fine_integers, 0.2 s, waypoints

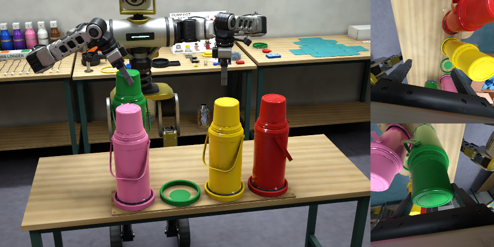R 416 -64 428, -3 47 -88, -100 -8 -1, 88. L 430 290 409, 0 0 -100, 97 -23 0, 97. Base. Camera 2056 -86 973, -90 13 -41, 14 99 -1
41572,-6366,42776,-20240,18706,5012,8770,42966,28982,40926,-24564,-19533,-21,9668,0,0,0

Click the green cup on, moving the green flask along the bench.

42910,-1063,43623,-19492,19228,4852,7773,42913,29005,40914,-24575,-19540,-17,9668,1,0,0
